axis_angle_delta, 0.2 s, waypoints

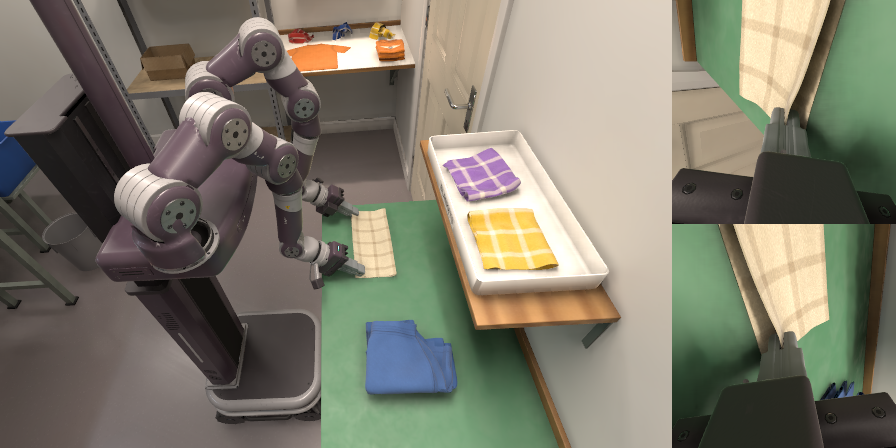R 388 -3 779, 78 0 -62, 62 0 78, 2. L 384 231 779, 78 1 -62, -62 0 -78, 2. Base. Camera 371 -630 1653, -4 68 -73, 100 -2 -7

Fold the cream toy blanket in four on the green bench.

right position: 0.1 0.0 0.2; rotation: -0.72 0.69 0.00 0.1; gripper: 1.2
left position: 0.1 0.0 0.2; rotation: 0.46 -0.89 0.00 0.4; gripper: 1.2
base: 0.0 0.0 0.0
